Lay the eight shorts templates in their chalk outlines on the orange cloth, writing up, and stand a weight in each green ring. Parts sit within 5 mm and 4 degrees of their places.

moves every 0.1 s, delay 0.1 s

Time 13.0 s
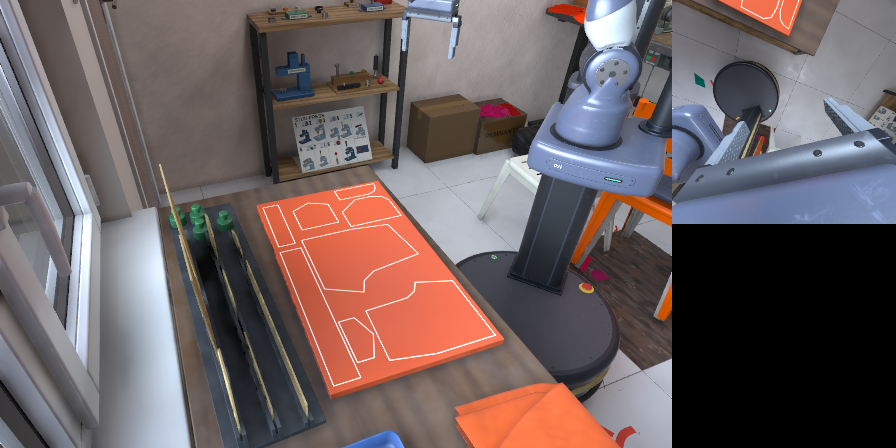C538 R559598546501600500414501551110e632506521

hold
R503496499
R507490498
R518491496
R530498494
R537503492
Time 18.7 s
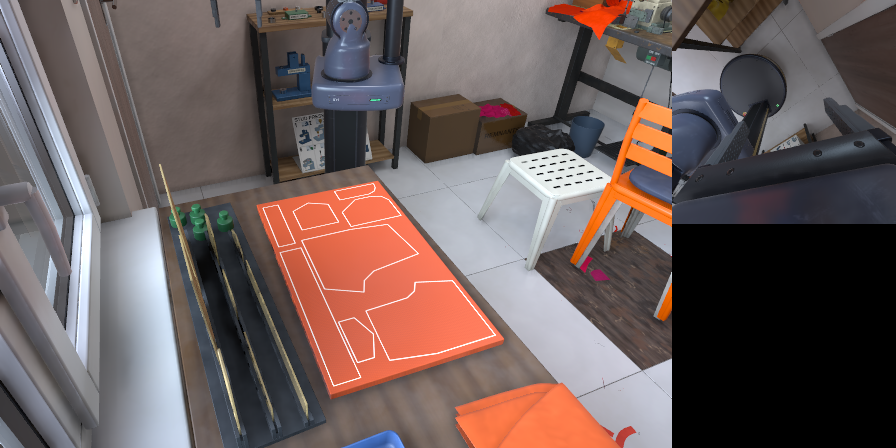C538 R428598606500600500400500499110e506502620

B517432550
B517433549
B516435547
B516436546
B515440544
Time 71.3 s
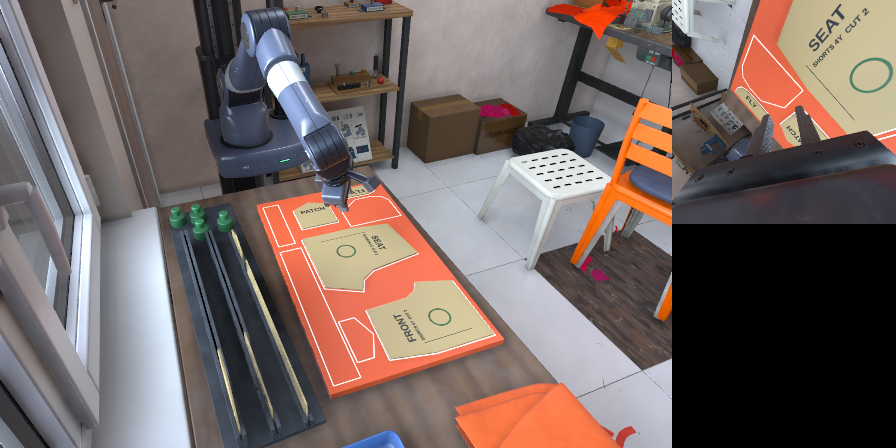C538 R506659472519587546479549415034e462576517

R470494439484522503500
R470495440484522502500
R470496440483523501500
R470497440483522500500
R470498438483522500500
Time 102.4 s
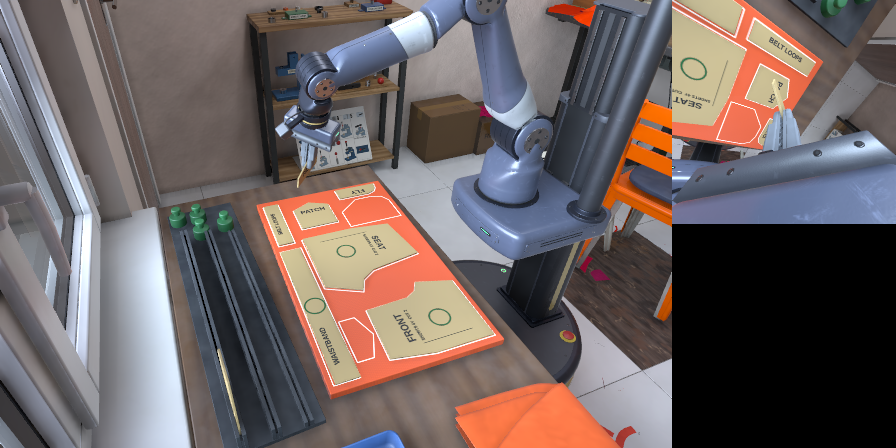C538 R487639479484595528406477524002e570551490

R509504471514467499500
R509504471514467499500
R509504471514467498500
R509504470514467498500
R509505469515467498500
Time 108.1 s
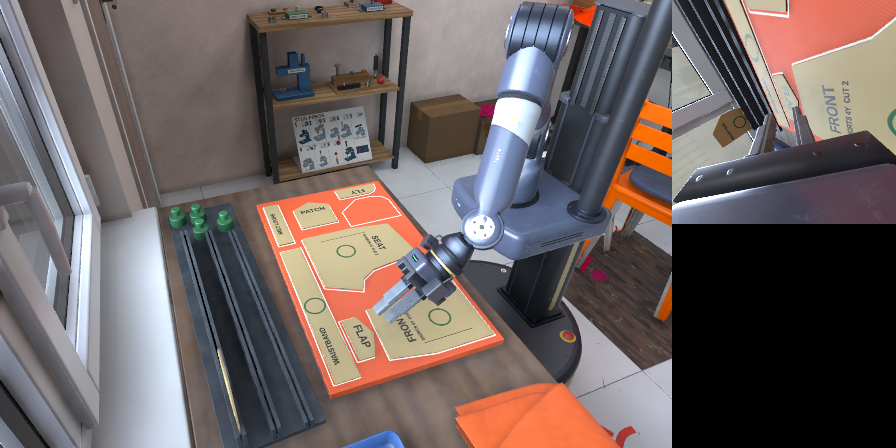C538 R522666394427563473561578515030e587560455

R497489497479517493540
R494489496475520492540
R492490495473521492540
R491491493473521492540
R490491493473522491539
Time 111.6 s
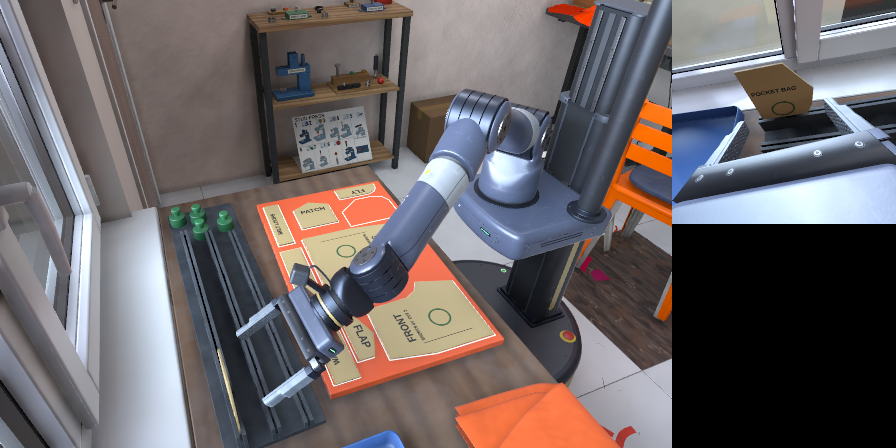C538 R470653356420550466457493590110e564592440

R494504498
R498501500499501500500
R501499501
hold
R501498501
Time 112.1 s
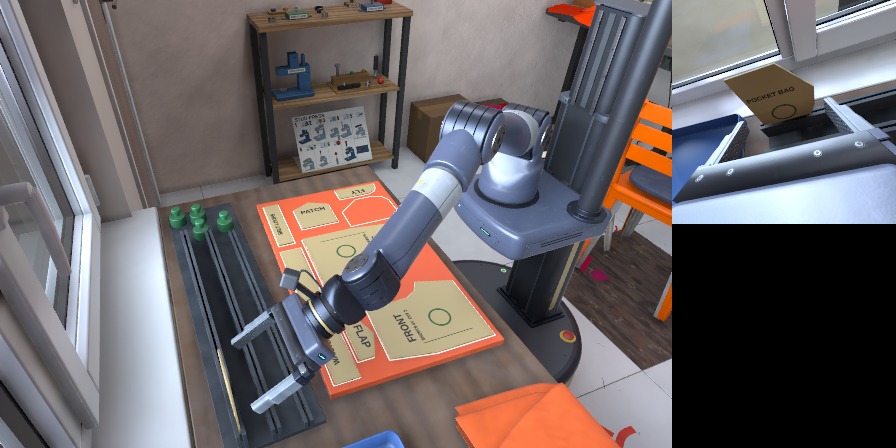C538 R468655354420550466461500592110e562597439

hold
R497501500
R491505498
R487508496500499499500
R487508495
R490505497500500500500
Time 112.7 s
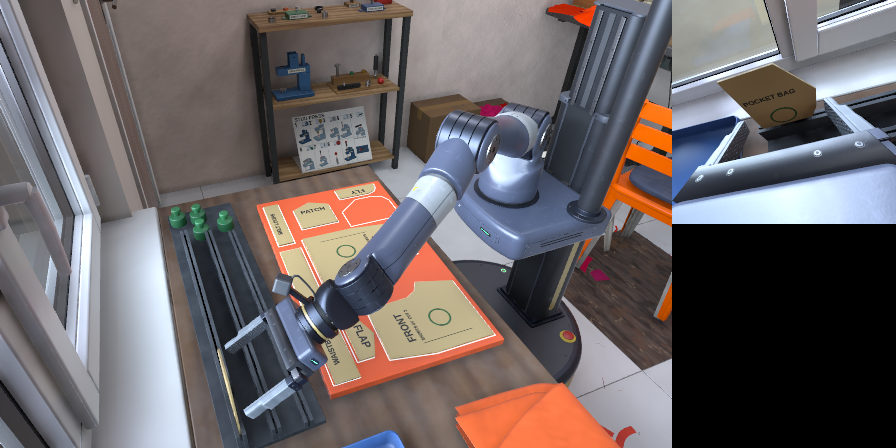C538 R463658353421551465460500592110e559606438

hold
hold
hold
R500499501500500500460
R500499501500500500460
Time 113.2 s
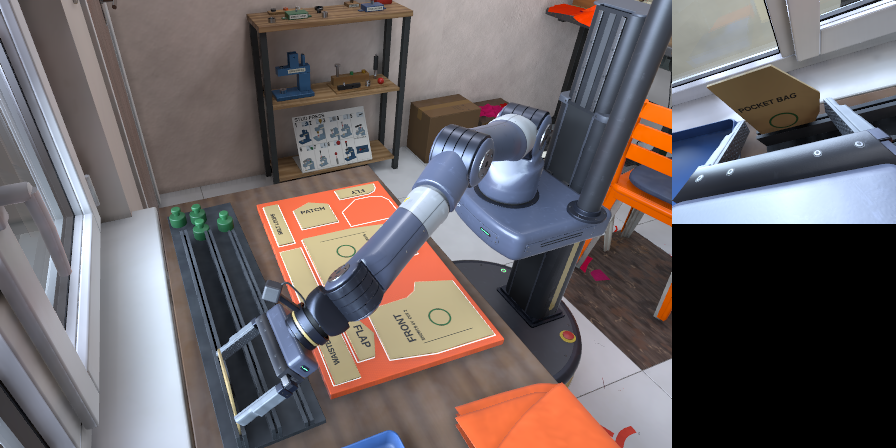C538 R462659352421551466460500592110e559608437

R501499501500500500460
R501498501500500500490
R501498501500500500490
R501498501499500501490
hold
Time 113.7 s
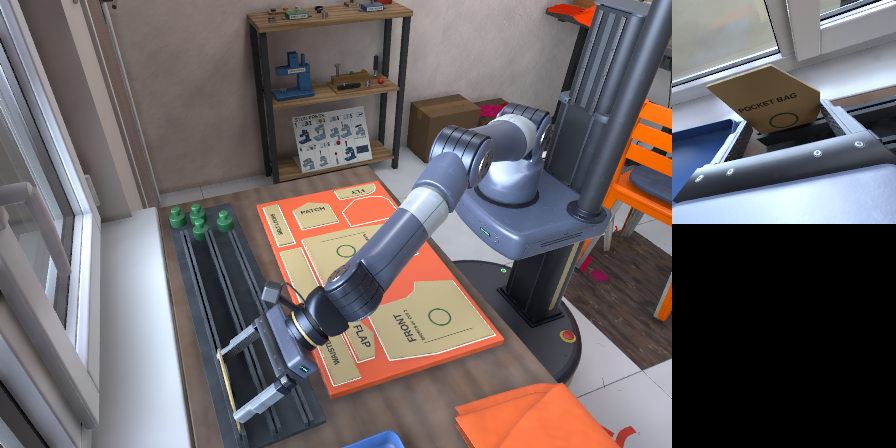C538 R462659352421551466460500592099e558608437

R500499501500500500500
hold
hold
hold
R501493502
R501487501
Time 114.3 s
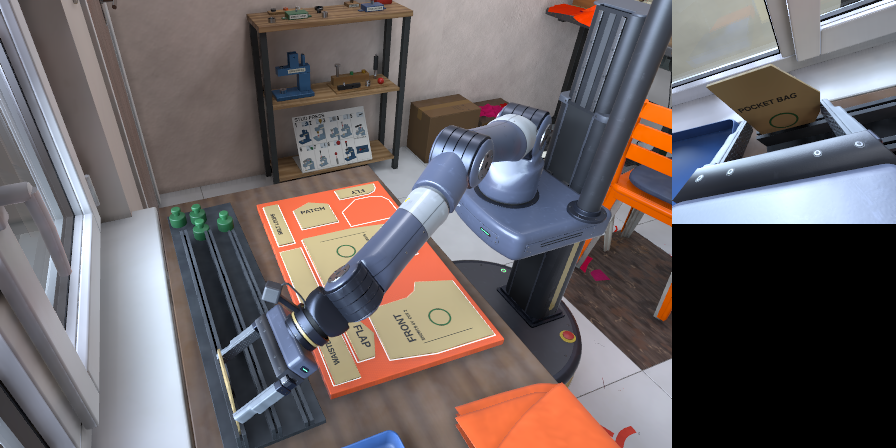C538 R462659352421550466460500592099e558608437

R501479501
R501476503501501499500
R506477516507504495500
R512484531513507490500
R520492547516508487500
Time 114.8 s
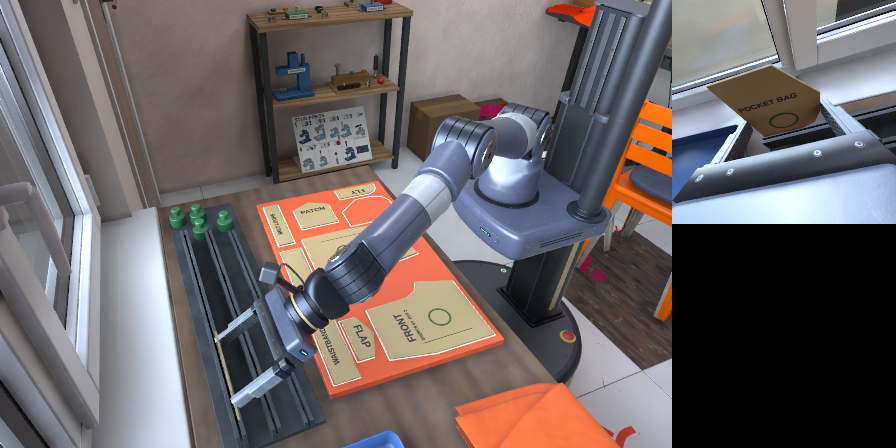C538 R462650355421554470463497593099e560603438

R525498560517508485500
R528501567516508484500
R529504567514507483500
R529506567513506483500
R529506566512506483500
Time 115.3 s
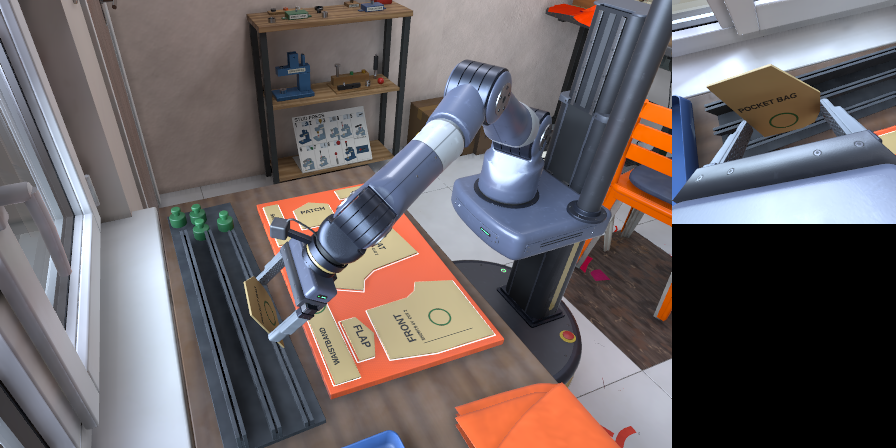C538 R476649388439579501472477593099e565577451

R530507566511505482500
R529508565509505482500
R529509565508504482500
R530509565507504482500
R530509564506504482500
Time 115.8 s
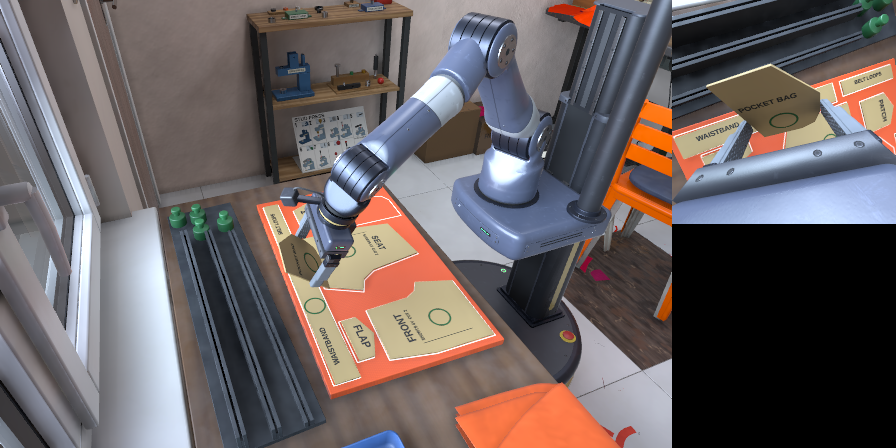C538 R490653419465592519471470591099e566565463

R531509564505503481500
R530510563503503481500
R530511562502503481500
R530512561501503481500
R530512561500503480500
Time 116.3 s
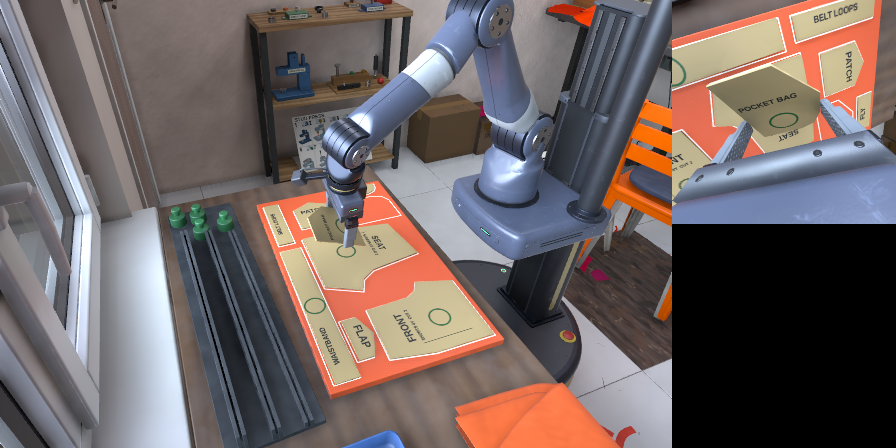C538 R505658453498596527466474591099e567557477

R530513561498503480500
R529515560497503480500
R527516554496503481500
R524517547495503482500
R517516533496502487500
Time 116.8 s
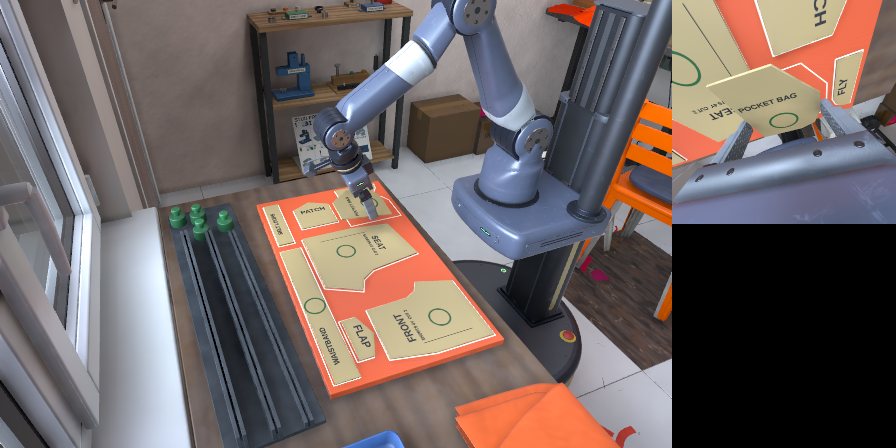C538 R520666484534591522465491593099e561557491

R511515520497501492500
R505509509
hold
hold
hold
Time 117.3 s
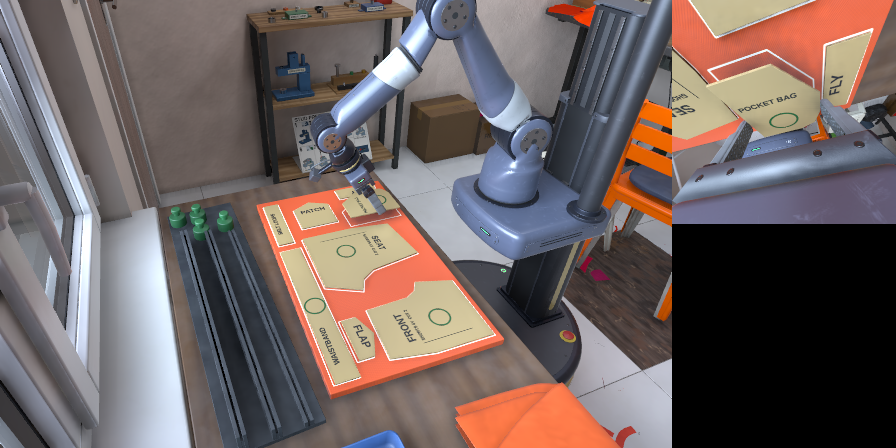C538 R525672494547587517466500594099e556560496

hold
hold
R501500500
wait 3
R501505500
R502511499
R501511499
R501506500500501500510
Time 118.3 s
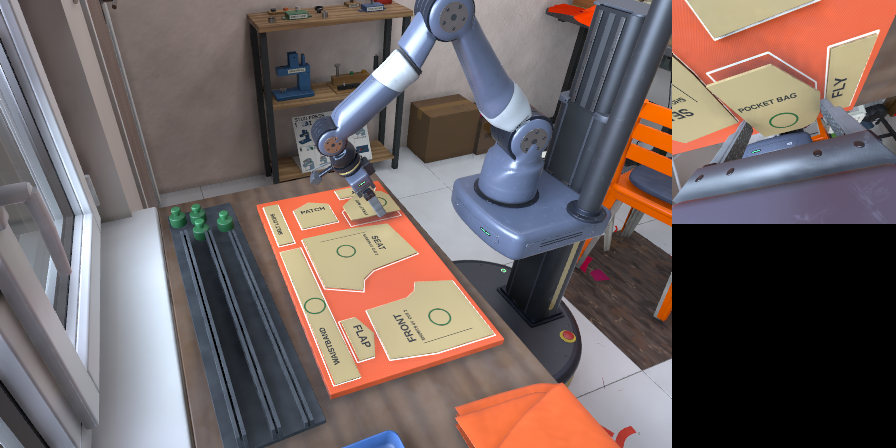C538 R526675494547587517466500594099e554561495

R501502500500501500506
hold
hold
hold
R500497501
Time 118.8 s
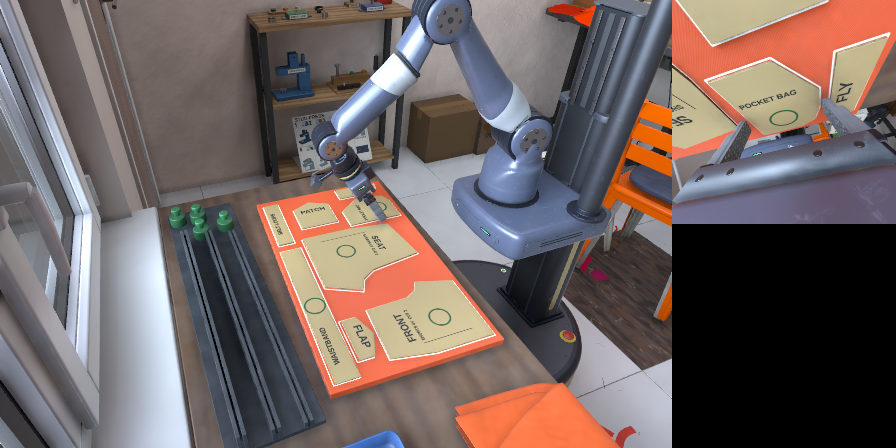C538 R526676493547587517467500594105e553562495

R500492501
R499485500
R498480499
R498485499
hold
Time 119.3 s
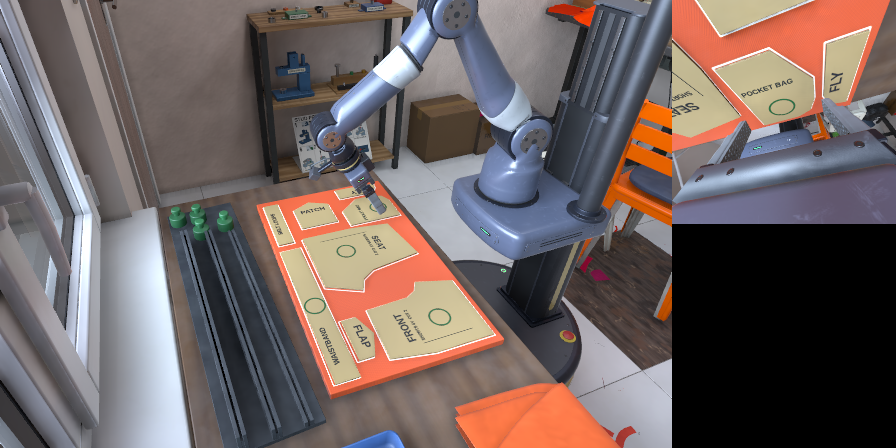C538 R525669493547587517467500594105e556559496

hold
hold
R493492499499500504460
R482485497499501509460
R466482494498502513460
R451482491497502516460
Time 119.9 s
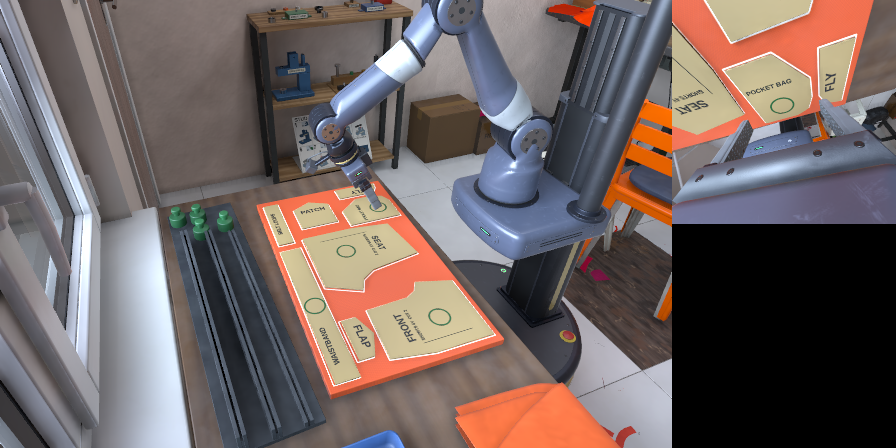C538 R521666492542590516467499594094e559557496

R440483489496503518460
R435486488496503519462
R434489488496503519500
R432491488495503519500
R432493489495502518500
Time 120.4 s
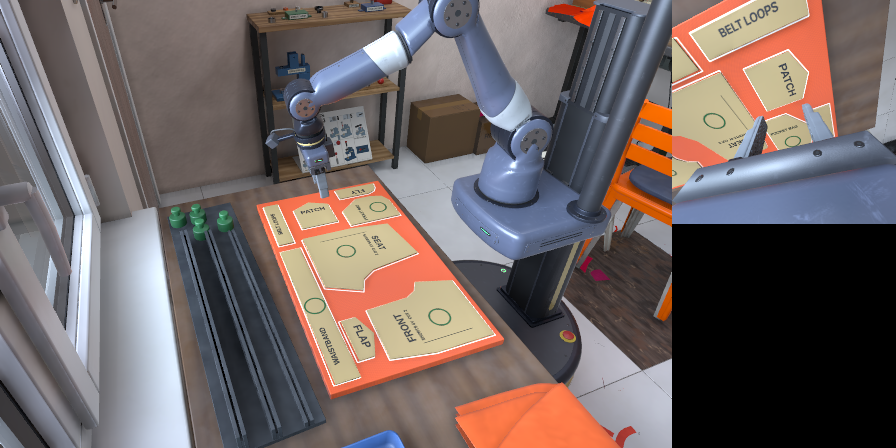C538 R490658486512599508473496596049e556560496

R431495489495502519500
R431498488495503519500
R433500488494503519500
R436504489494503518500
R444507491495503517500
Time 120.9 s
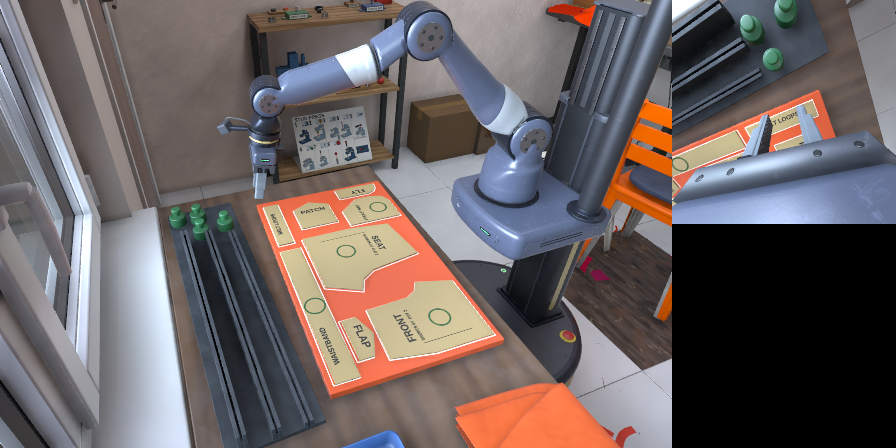C538 R453656479479598498479497598038e544571495

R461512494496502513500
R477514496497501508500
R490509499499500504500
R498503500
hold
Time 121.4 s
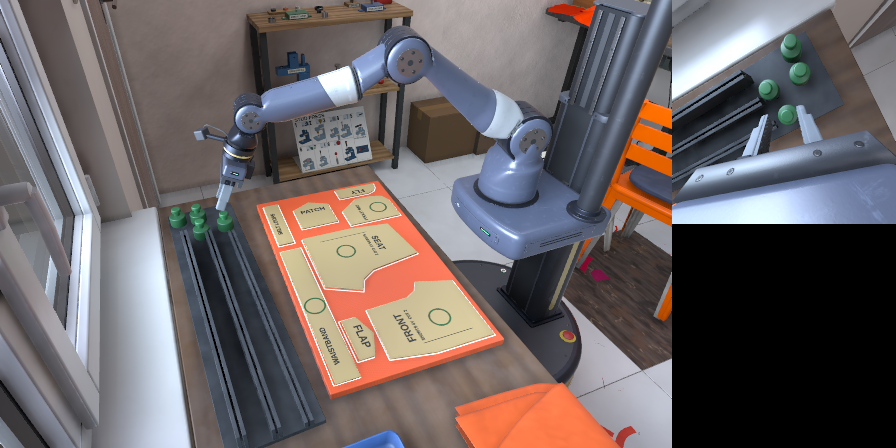C538 R434661475461592493482500598038e537581494

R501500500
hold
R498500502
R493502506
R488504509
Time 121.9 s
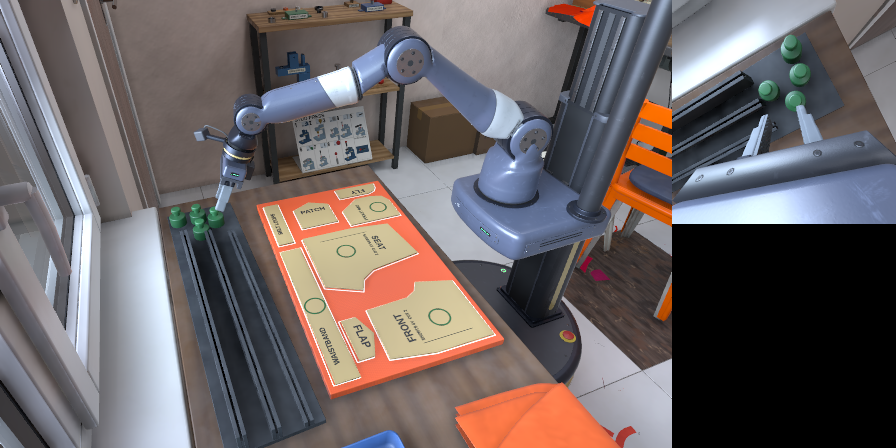C538 R434662476460592493482500598038e536582494

R486504510
R489506509500501501500
R495509505
R499511501
R501513500
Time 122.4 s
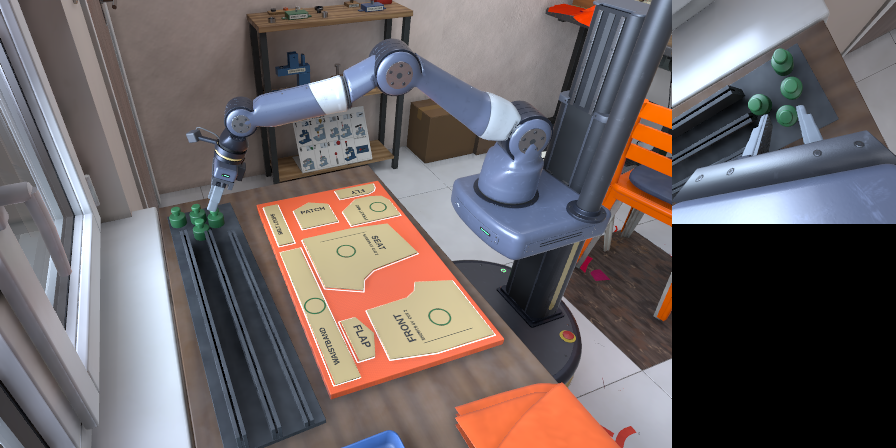C538 R428665479460591493483500599038e532588495

R501512500
R501508500
R501505500
hold
hold
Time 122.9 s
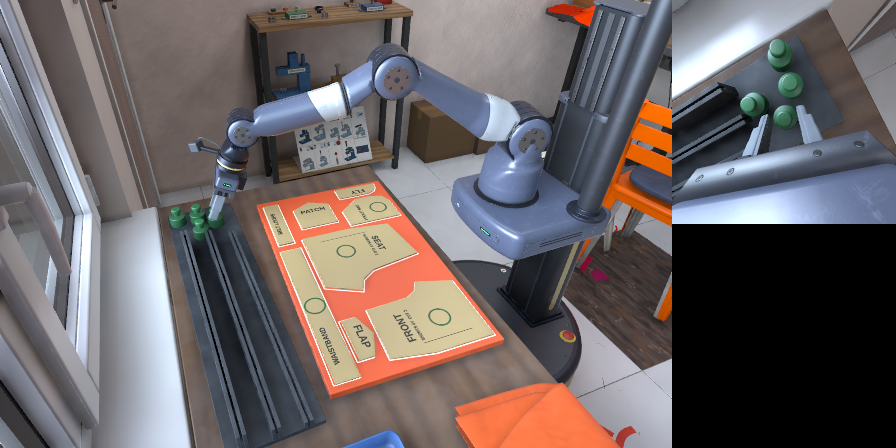C538 R428671479460591493483500599038e531590495

R500499500500500500462
hold
hold
hold
hold
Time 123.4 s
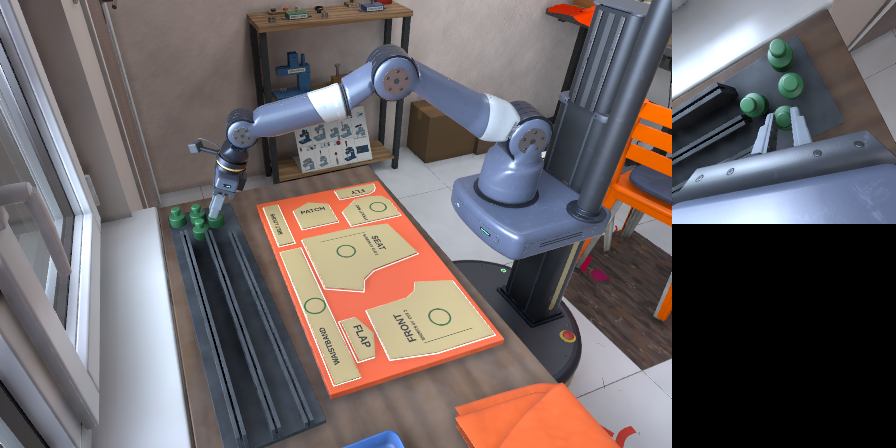C538 R428671479460591493483500599021e531591495

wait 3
R501494501
R501488501
R501482500
R502478499500499500500
R508476491500497500500
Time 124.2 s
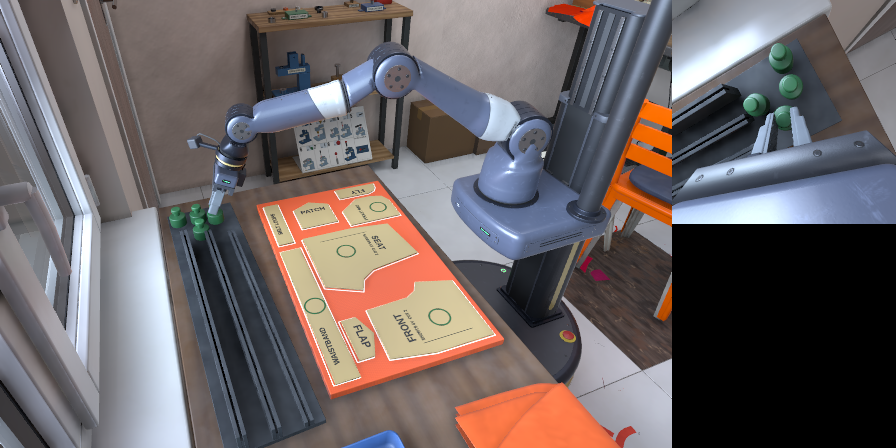C538 R428666479460592493483500598021e532588495

R517477482500494500500
R529480468500491500500
R539483458500490499500
R543489451500490499500
R545492449499490500500
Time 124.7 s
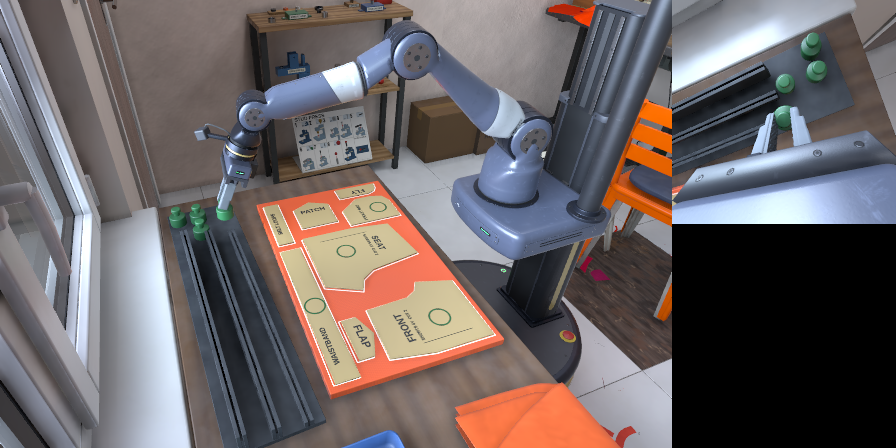C538 R439657467462592489471499596021e540576491

R546495449499490500500
R546497450500491500500
R545500450500491500500
R545501449499491500500
R545503451499491500500
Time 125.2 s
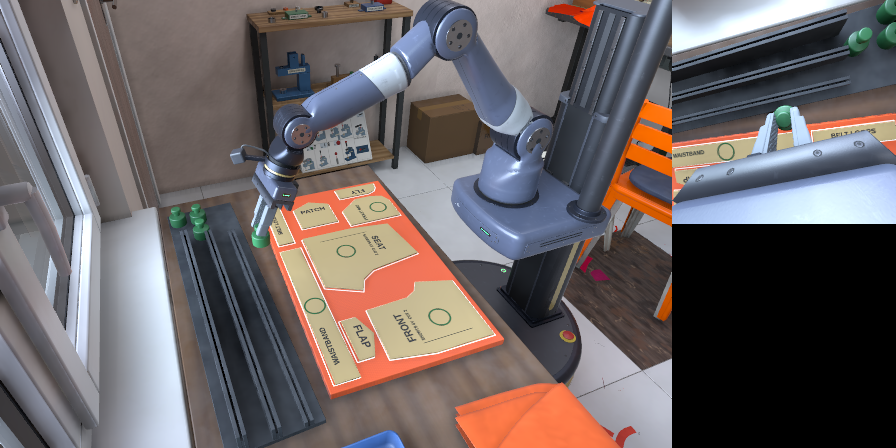C538 R464655439464592482454500589021e555565481

R544506452500491500500
R541510455500491500500
R537513459499491500500
R527515471499493500500
R515514484499496500500
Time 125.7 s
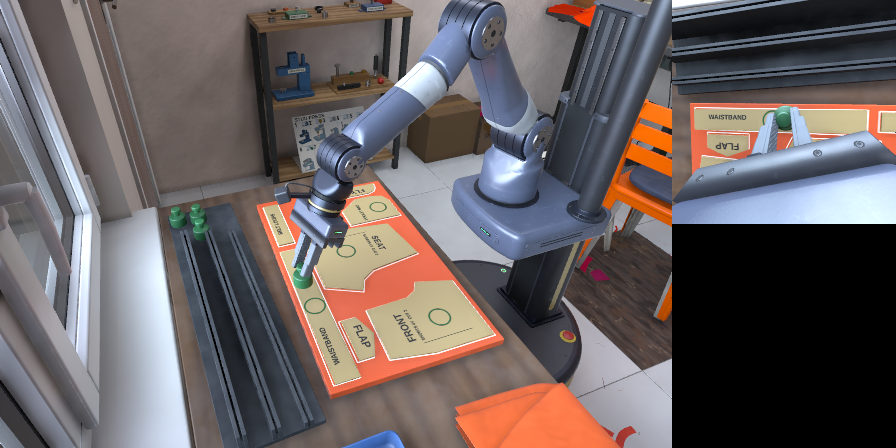C538 R488661412468591475439500579021e564562470

R506508495
R502502500
hold
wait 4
R501497501
hold
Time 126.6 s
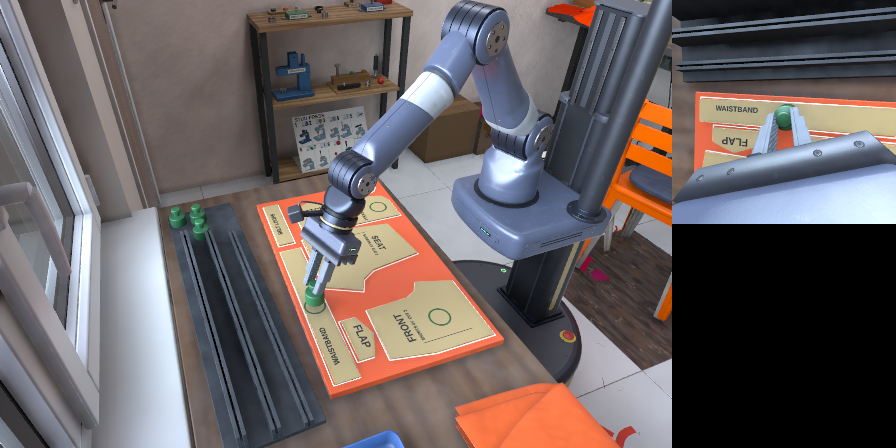C538 R491665409468591474437501578021e564563469

hold
hold
R500505502
R500510502501500501500
R500510501
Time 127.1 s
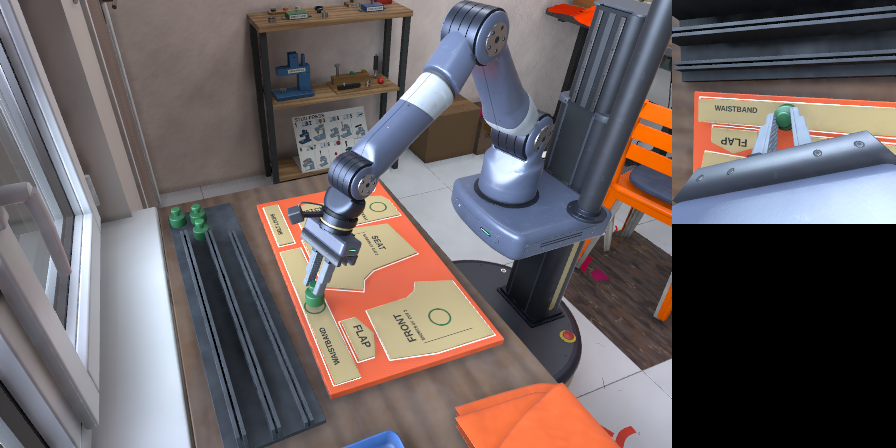C538 R490667410468591475437500578021e563564468

R500505500500500500517
R500502501
hold
hold
R501498501
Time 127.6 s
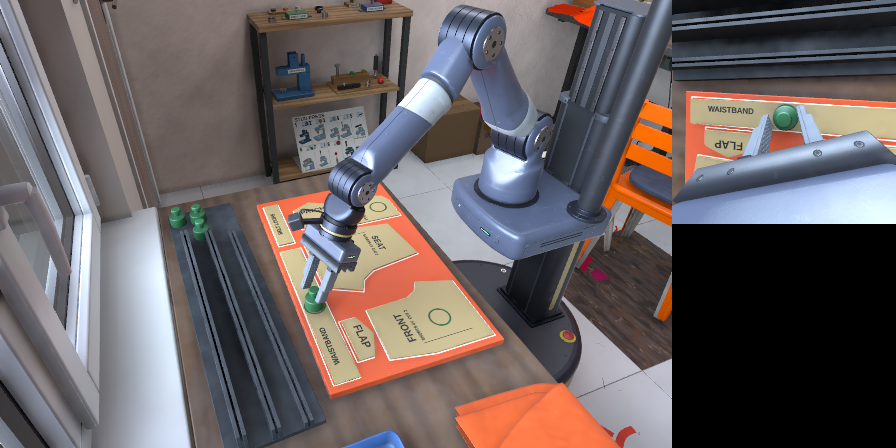C538 R490669410468591475437500578038e563565467

R501493501
R501487501
R501479501
R501476501
R500483501
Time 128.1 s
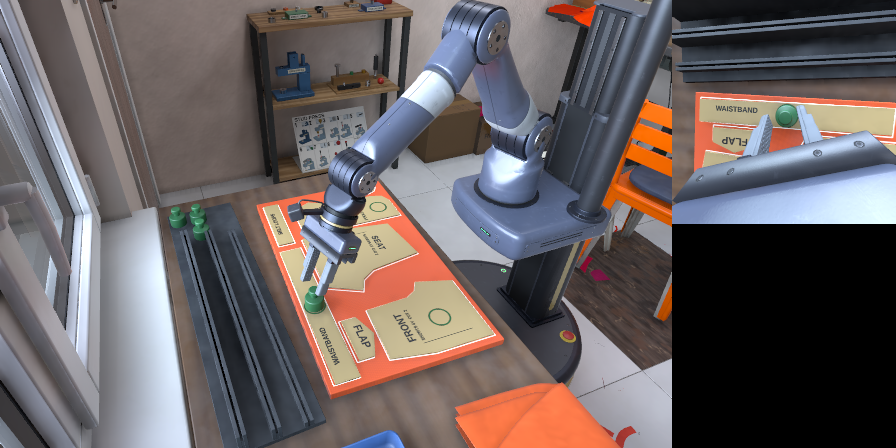C538 R490662410468591475437500578038e564563469

R500494501
hold
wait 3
R501500501
hold
hold
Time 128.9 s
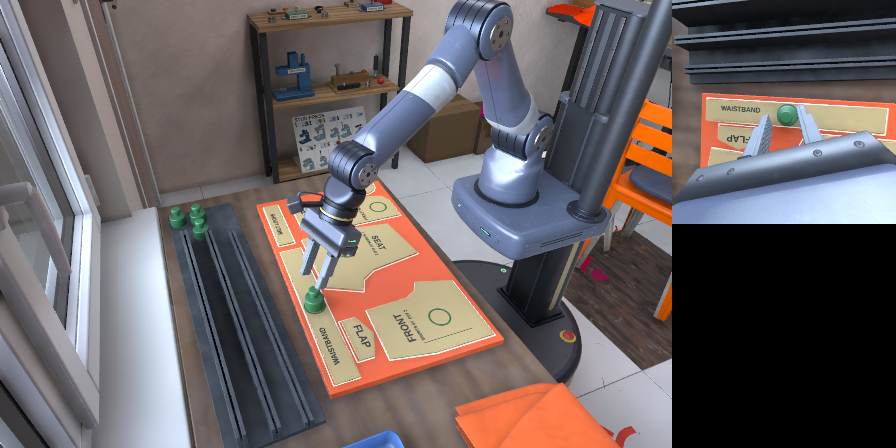C538 R490660410468591475437500578038e566562470

hold
R496492507500502501500
R489484515500505501500
R477482527500508502500
R465485538499510503500
R457488545499510503500
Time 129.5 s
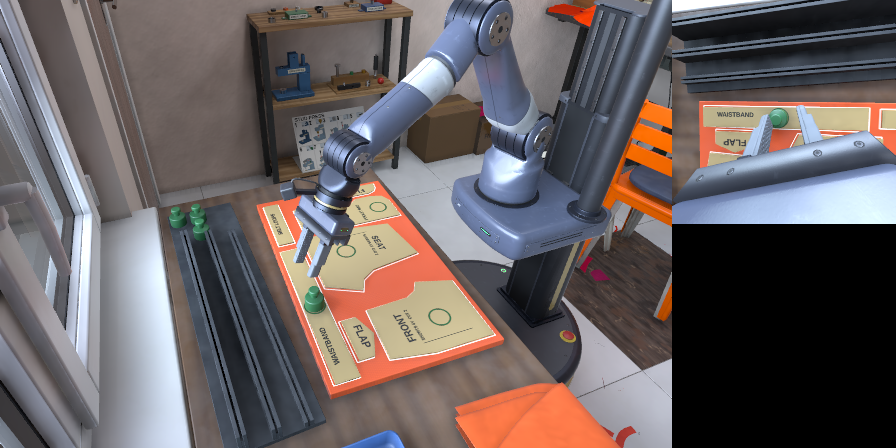C538 R485655416465591477443498582038e565560473

R454491548499510503500
R454495547499510503500
R453496547499509503500
R453498547499509503500
R453499548499509504500
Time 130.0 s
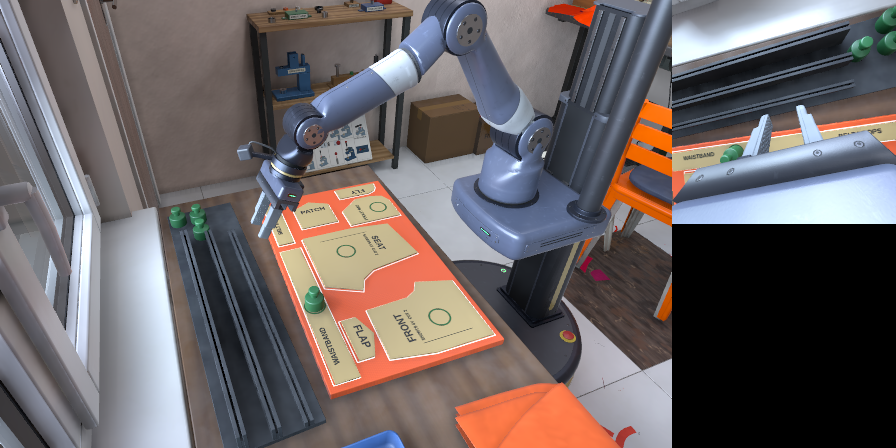C538 R457651443456588483460498592038e553565484

R454501547499509504500
R453503547499509504500
R452505548499509504500
R454506546498509504500
R458510543498509504500
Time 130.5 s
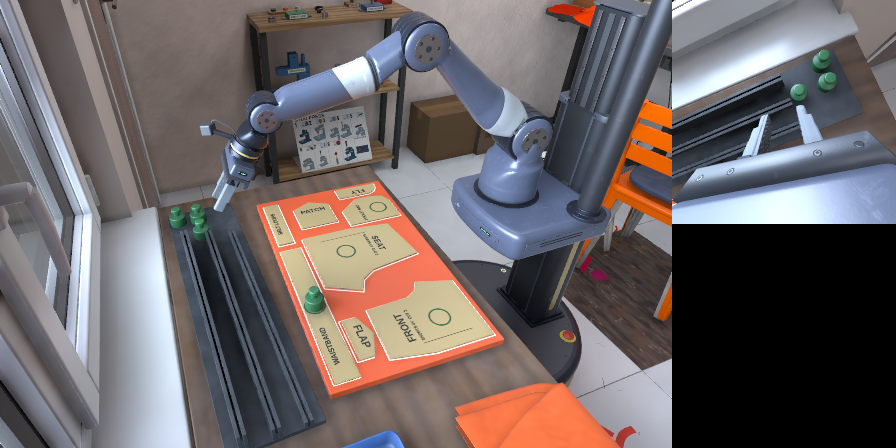C538 R434653465449585488475498597038e542575491

R462513538498508504500
R473515527499506503500
R485514515500503502500
R494508506
R498502502500501501500
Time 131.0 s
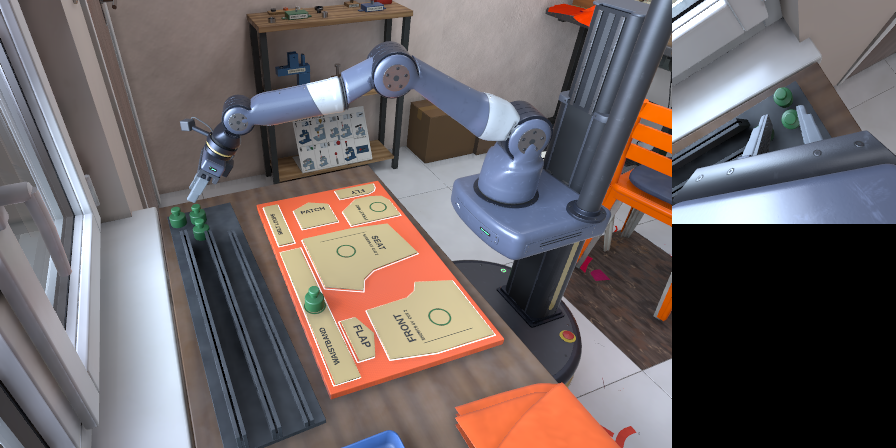C538 R416660482444582493487500599038e531591497

R501499500
hold
R501500500
R501509500
R502519500
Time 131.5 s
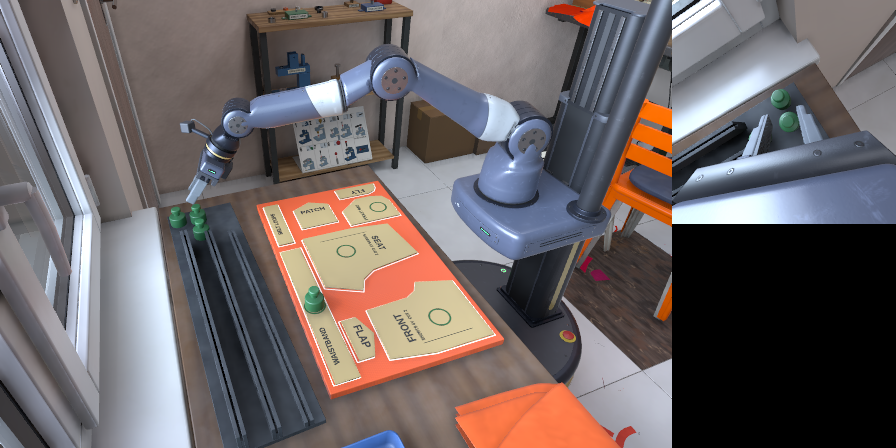C538 R416661483443582493487500599038e530591497

R502523500
R501519500499500500500
R501512500
hold
hold
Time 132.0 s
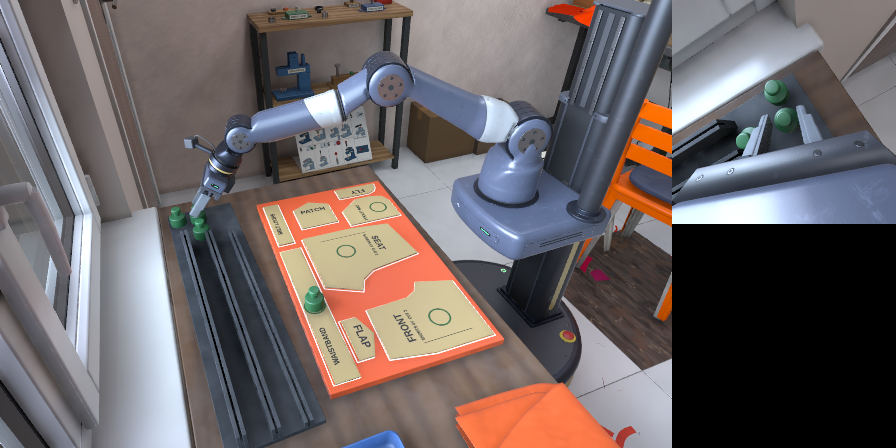C538 R416671482443582492487500599038e529595497

R501498501500500500462
hold
hold
hold
hold
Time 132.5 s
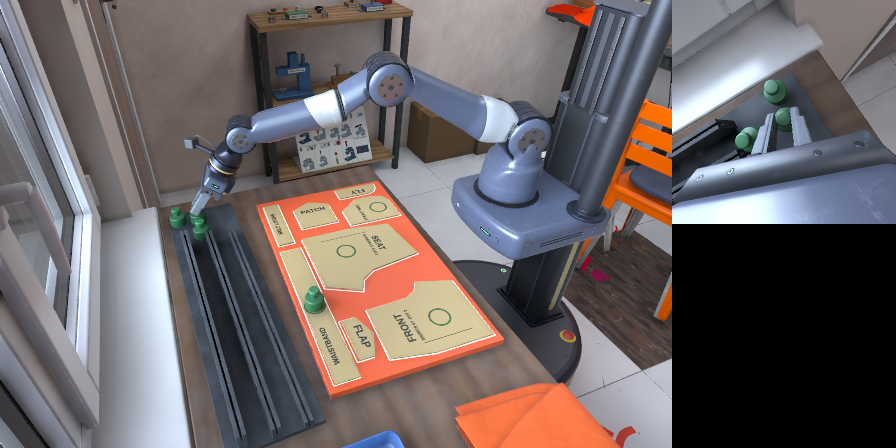C538 R416671483443582492487500599021e529595497

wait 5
R501498499
hold
hold
hold
R500493501
R500488501
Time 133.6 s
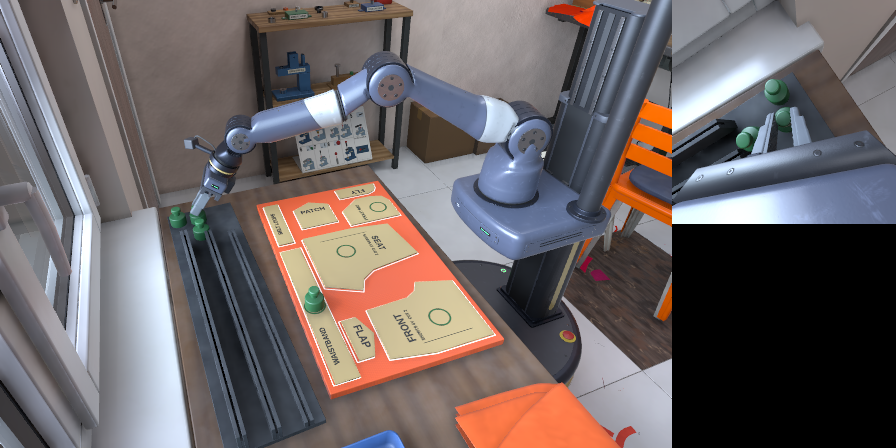C538 R416671482444582492487500599021e529595497

R501482500
R502478500500499500500
R505472498501496499500
R511468496501491498500
R526466490501483497500
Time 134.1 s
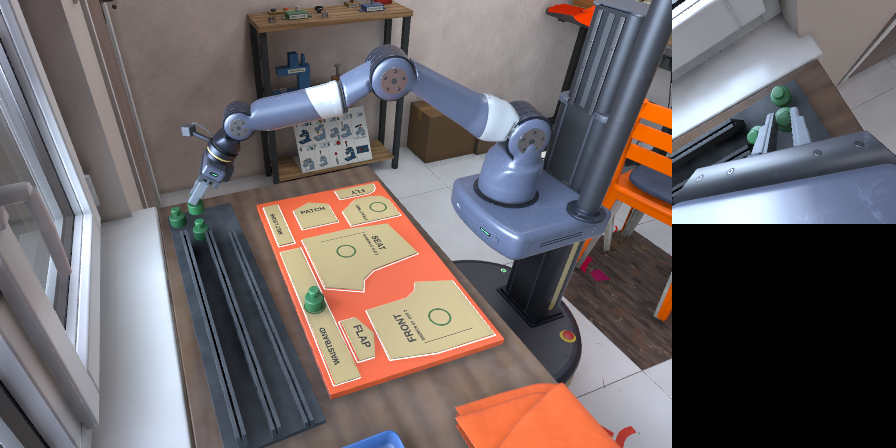C538 R417661482444583492485500599021e531591497

R541467485501477497500
R553474480501474497500
R560484477501473498500
R563493476500473499500
R565498476499474499500
